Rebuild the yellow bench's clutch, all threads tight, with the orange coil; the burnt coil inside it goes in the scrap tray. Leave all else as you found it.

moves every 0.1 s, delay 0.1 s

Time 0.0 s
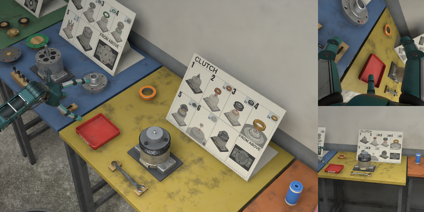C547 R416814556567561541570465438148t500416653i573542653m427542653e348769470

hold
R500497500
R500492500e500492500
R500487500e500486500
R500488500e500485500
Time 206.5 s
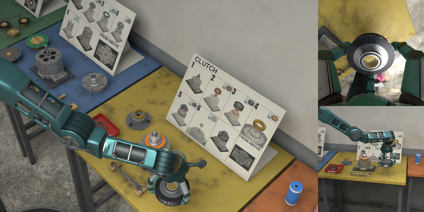C547 R507811448500600500458500409106t500439653i553530653m446531652e437745453

R500478500i461479492m540479492e500481500
R499478501i461479492m540479492e500481500
R499481501i461479492m540479492e500479500
R499487500i461479492m540479492e501481500
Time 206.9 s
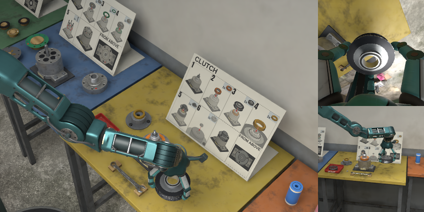C547 R507803448500600500458500409106t500439653i552530653m446531652e437737453

Ri461479492m540479492
Ri461479492m540479492
Ri461480492m541479492
Ri461480492m541479492
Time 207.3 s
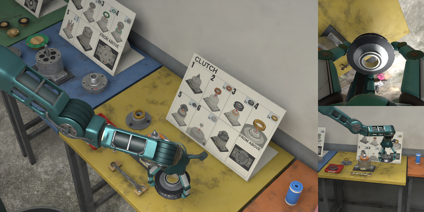C547 R507802448500600500458500409106t500439653i553530653m446531652e438732453

Ri461480492m541480492
R498492506i461480492m541480492
R494481521i461480492m541480492
R490474535i461480492m541480492
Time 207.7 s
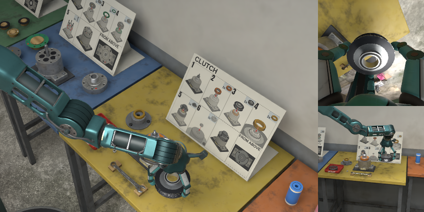C547 R507800450500600500457500409106t500439653i553530653m446531653e437733454

R487476543i461480492m541480492
R487482546i461480492m541480492
R487490548i461480492m541480492
R487496549i461480492m541480492
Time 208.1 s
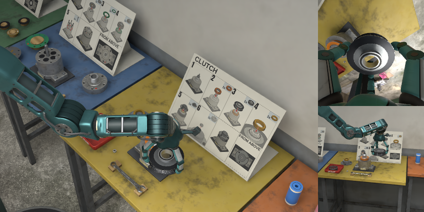C547 R502793468500600500458500409106t500439653i553530653m446531653e431743463

R486499549i461480492m541480492
R487499549i460480492m541480492
R486499549i460480492m541480492
R487499545i460480492m541480492
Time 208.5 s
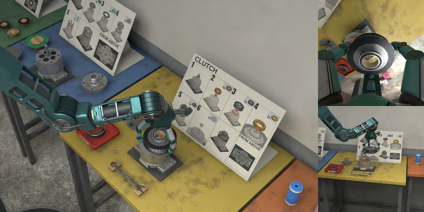C547 R497794489500600500457500409106t500439653i552530653m446531653e425748473

R491498532i460480492m541480492
R495497517i460480492m541481492
R498497506i460481492m541481492
Ri460481492m541481492
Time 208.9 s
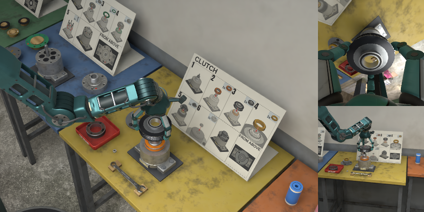C547 R494794501500600500457500409106t500439653i552530653m446531652e422751479

Ri460481492m541481492
Ri460481492m541481492
Ri460481492m541481492
Ri460481492m541481492
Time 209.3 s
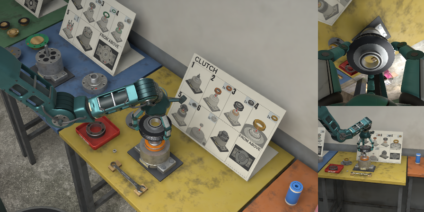C547 R494794501500600500458500409106t500439653i552530653m446531652e422751479

R499496500i460481492m541481492
Ri460481492m542481492
Ri460481492m542481492
Ri460481492m542481492
Ri460481492m542481492
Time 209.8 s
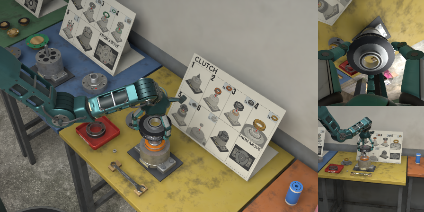C547 R494794501500600500458500409106t500439653i552530653m446531653e422751479

Ri460481492m542481492
R498500499i460481492m542482492
R498506499i460481492m542482492
R498512499i460481492m542482492
R499515499i460481492m542482492
